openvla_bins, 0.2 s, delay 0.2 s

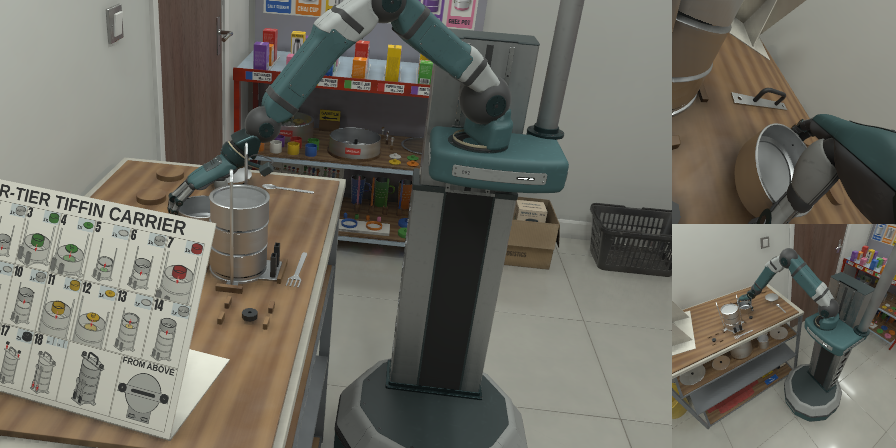R -287 -19 1522, -17 86 48, -92 3 -39, 96, tips 15 -22 117, 21 112 120, 4 106 124. Base. Camera 1620, 6 -89 -45

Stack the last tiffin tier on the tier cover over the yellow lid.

128 128 128 128 128 128 251 128 128 128 128 127 128 128 127 128 128 128 128
